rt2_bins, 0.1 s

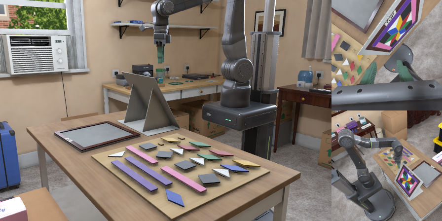R 399 -169 333, -1 -1 -100, -71 -70 1, 48. Base. Camera 1174 888 428, -59 -77 -25, -80 60 0

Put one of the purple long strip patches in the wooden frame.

0 138 143 123 128 127 125 144 128 128 128
